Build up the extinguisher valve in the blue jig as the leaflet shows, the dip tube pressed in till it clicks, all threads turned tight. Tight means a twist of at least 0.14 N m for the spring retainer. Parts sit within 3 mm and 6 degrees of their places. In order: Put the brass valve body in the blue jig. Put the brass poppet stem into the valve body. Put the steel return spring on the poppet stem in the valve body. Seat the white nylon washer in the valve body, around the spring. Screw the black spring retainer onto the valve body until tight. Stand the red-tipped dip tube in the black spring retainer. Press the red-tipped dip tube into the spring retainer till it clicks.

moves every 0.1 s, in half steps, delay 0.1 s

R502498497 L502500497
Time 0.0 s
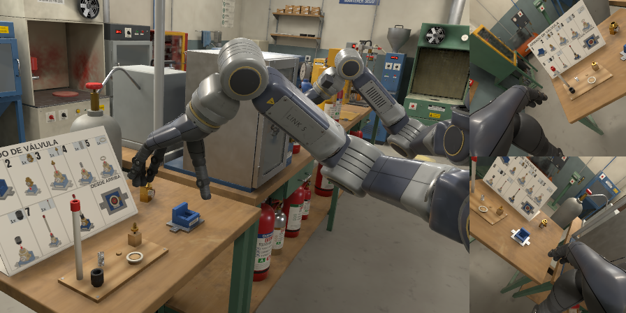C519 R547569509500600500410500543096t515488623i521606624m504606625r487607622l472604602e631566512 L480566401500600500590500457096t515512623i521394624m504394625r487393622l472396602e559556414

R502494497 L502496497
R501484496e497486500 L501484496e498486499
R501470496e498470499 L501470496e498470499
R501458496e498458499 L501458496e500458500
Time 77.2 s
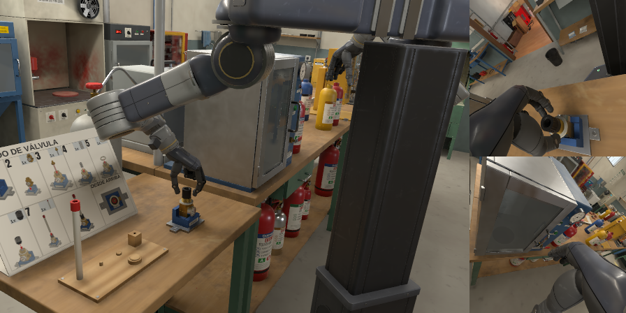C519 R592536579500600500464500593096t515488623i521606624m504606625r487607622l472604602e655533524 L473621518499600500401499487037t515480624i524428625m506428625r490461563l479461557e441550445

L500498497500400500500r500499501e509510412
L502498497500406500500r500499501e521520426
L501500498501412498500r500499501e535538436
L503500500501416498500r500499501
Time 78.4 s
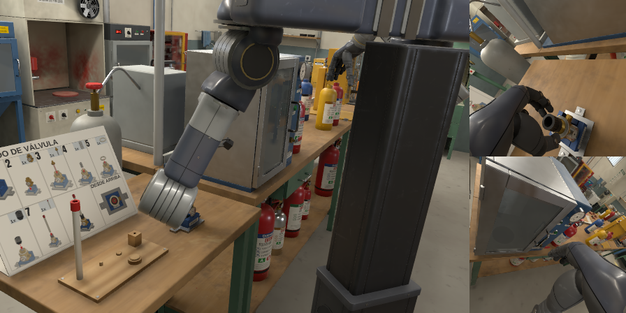C519 R593536579500600500464500593096t515488623i521606624m504606625r487607622l472604602e655533524 L473620518500600501543501410036t515479624i524428625m506428625r490460566l478461559e475580416

hold
hold
L504500498t500496500i500504500m501505500
hold
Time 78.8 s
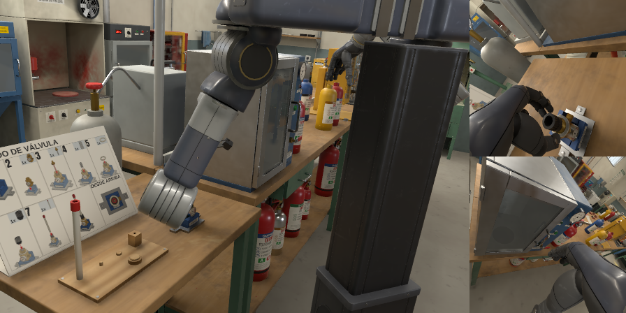C519 R592536579500600500464500593096t515488623i521606624m504606625r487607622l472604602e655533524 L473620518500600500543500410036t515479624i524428625m506428625r490460566l478461559e475580416

L503500500t500496500i500504500m500505500
Lt500496500i500504500m500505500
Li500504500m500505500
L500500497500504500500t499497500i500504500m500499500
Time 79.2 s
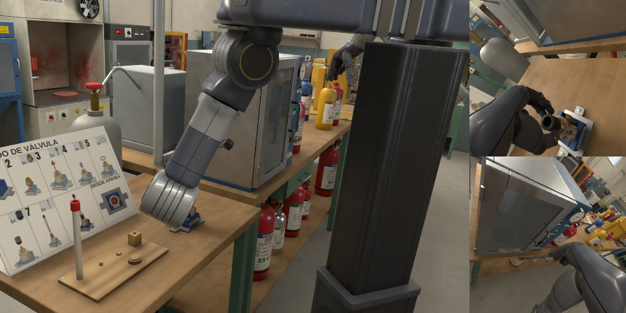C519 R592536579500600500464500593096t515488623i521606624m504606625r487607622l472604602e655533524 L473621519500600500543500410026t516474624i524433625m506434625r490460566l478461559e475580417

L500500497500516500500t499501500i500504500
L501500496500532500500t500499500i499500500m500502499
L501500496500560500500t501492498i499503499m500507498r500500499l501500499
L499502494500582500500t501484496i499507498m499510497r500500497l501500497
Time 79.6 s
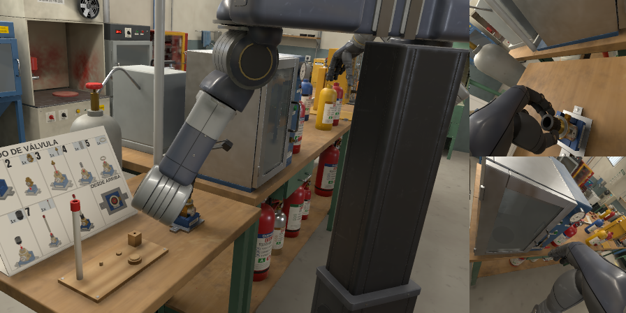C519 R592536579500600500464500593096t515488623i521606624m504606625r487607622l472604602e655533524 L473621519500600500531500405024t515474624i524435626m506433625r490460566l478461559e470578416

L498500496501586498500t501479493i499510497m499511496
L497498498500580497500t500481494r500500497l500500497
L498498499500578500500t500481494i498511497m500511496r500500497l500500498e427418548
L500498497500578500500l500500498
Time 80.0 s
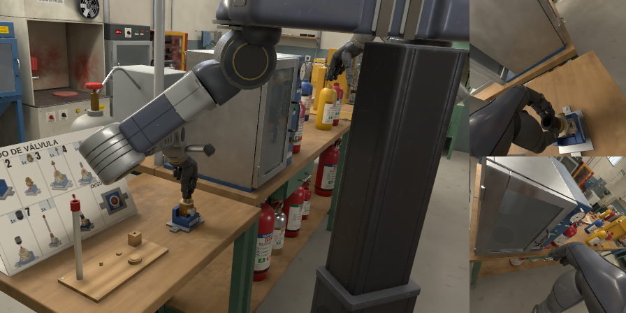C519 R592536579500600500464500593096t515488623i521606624m504606625r487607622l472604602e655533524 L473621518500600500471500404020t516470624i524436625m506436625r490460563l479461556e446557419

L501498498500578500500r500500497l501499498
L502498497501584498500
L502498497501594498500i499510497r500499497l500499498
L501498498500602500500
